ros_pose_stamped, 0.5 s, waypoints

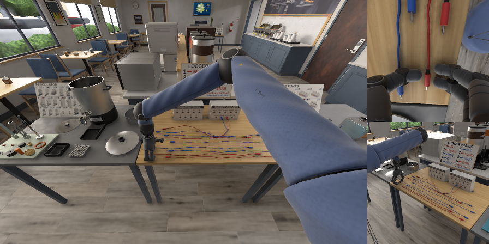R 650 207 3, 0 4 -100, -100 0 0, 22, tips 0 -23 159, 15 21 160, -15 21 160. Base. Camera 143 -1 711, 77 0 -64, 0 -100 0
pose: {position: {x: 0.6497, y: 0.2069, z: 0.0033}, orientation: {x: -0.707, y: 0.707, z: 0.014, w: 0.017}}
gripper: {position: 0.0216}
thumb: {thumb_x: 0.0000, thumb_y: -0.0229, thumb_z: 0.1587}
index: {index_x: 0.0152, index_y: 0.0211, index_z: 0.1601}
middle: {middle_x: -0.0152, middle_y: 0.0214, middle_z: 0.1603}
base: {forward: 0.0000, left: 0.0000, turn_left: 0.000}

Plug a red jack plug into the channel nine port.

pose: {position: {x: 0.6485, y: 0.2059, z: 0.0055}, orientation: {x: -0.704, y: 0.710, z: 0.011, w: 0.014}}
gripper: {position: 0.0126}
thumb: {thumb_x: 0.0000, thumb_y: -0.0179, thumb_z: 0.1587}
index: {index_x: 0.0152, index_y: 0.0163, index_z: 0.1602}
middle: {middle_x: -0.0152, middle_y: 0.0164, middle_z: 0.1603}
base: {forward: 0.0001, left: 0.0000, turn_left: 0.000}
